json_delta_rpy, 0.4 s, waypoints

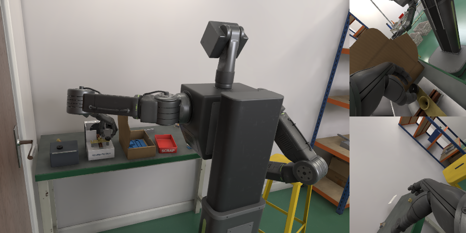R 289 -261 89, 96 28 5, 28 -96 4, 81, tips 13 -10 103, 18 89 104, 3 90 105, -11 90 102, -24 88 86. L 481 334 112, 0 -1 -100, 25 97 -1, 28, tips 12 -19 105, 20 -59 106, 5 -59 105, -8 -34 52, -18 -33 47. Base. Camera -693 540 653, 85 -41 -34, -40 -91 8

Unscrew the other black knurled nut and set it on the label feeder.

{"right": {"position": {"x": 0.1, "y": -0.3, "z": -0.1}, "rotation": {"roll": -0.1, "pitch": -0.2, "yaw": 0.0}, "index": {"index_x": 0.0, "index_y": -0.1, "index_z": 0.0}, "ring": {"ring_x": 0.0, "ring_y": -0.1, "ring_z": 0.0}}, "left": {"position": {"x": -0.2, "y": -0.1, "z": -13.9}, "rotation": {"roll": 0.5, "pitch": 0.2, "yaw": -17.2}, "thumb": {"thumb_x": 0.2, "thumb_y": -0.2, "thumb_z": 0.0}, "index": {"index_x": 0.0, "index_y": 0.2, "index_z": 0.0}, "middle": {"middle_x": -0.5, "middle_y": 0.3, "middle_z": 0.0}, "ring": {"ring_x": 0.0, "ring_y": 0.1, "ring_z": 2.8}, "little": {"little_x": 0.7, "little_y": 0.5, "little_z": 1.6}}}
